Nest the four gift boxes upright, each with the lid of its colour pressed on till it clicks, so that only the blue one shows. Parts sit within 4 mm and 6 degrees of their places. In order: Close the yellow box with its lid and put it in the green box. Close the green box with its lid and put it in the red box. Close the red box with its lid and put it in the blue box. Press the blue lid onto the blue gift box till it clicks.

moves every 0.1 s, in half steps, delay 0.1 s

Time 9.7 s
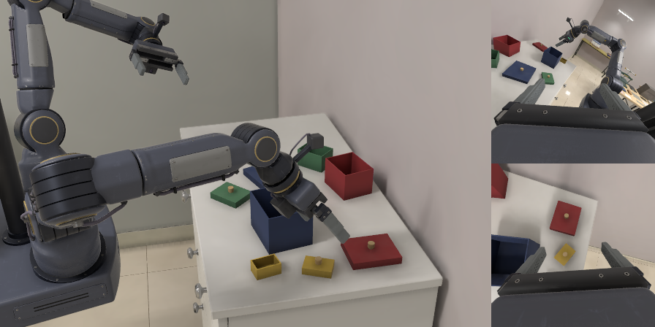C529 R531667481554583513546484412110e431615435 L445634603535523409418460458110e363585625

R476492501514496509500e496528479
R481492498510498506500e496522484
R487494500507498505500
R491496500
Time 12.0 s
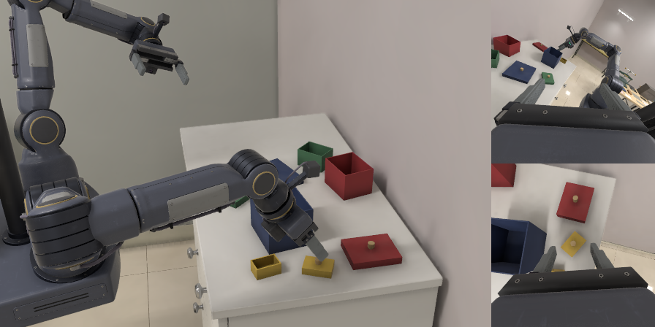C529 R526677481547585526549500413060e430626428 L445634603535523409418460458110e363584625

hold
hold
hold
R512522510
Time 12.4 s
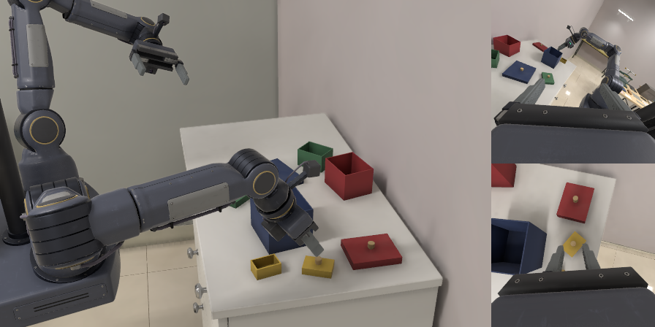C529 R526677481546585526549500413036e430626428 L445634603535523409418460458110e363585625

R527542518
R523546515
R511538508
R502522504
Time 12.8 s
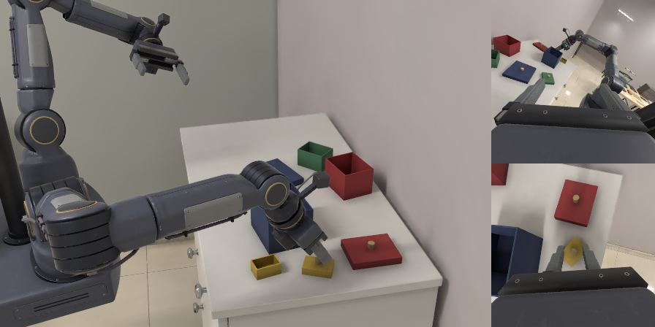C529 R531687484546585526549500413036e437631428 L446634603535523409418460458110e363585625

hold
hold
R497498499500500500464
hold
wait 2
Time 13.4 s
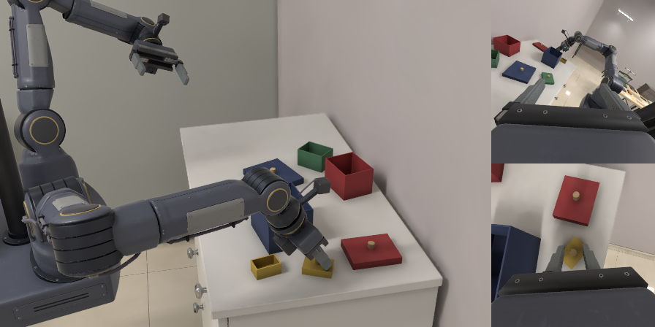C529 R531688484546585526549500413035e437631428 L445634603535523409418460458110e363584625

hold
hold
hold
hold
R489482501500486500500
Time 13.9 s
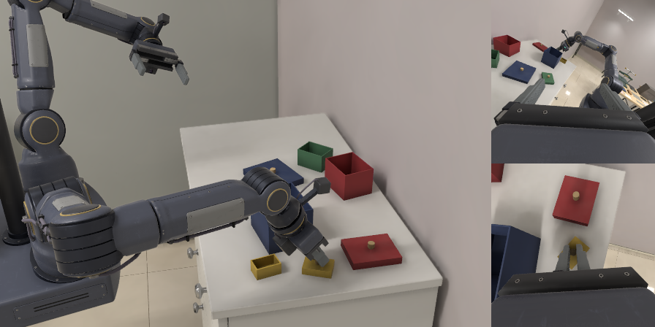C529 R531688484546585526549500413012e437631428 L445634603535523409418460458110e363585625

R479468499500474500500
R474466498500468500500
R471470497500466500500
R470474498500466500500
